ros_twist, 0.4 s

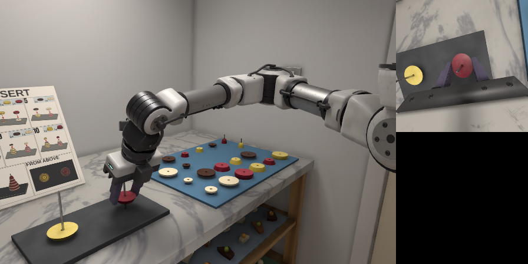R 707 242 49, 43 3 -90, 6 -100 0, 44. Base. Camera 174 530 352, 70 -67 -25, -69 -72 2

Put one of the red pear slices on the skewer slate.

twist: {linear: {x: 0.000, y: 0.000, z: -0.037}, angular: {x: 0.00, y: 0.00, z: 0.00}}
gripper: {position: 0.067}
cmd_vel: {linear: {x: 0.000, y: 0.000}, angular: {z: 0.000}}
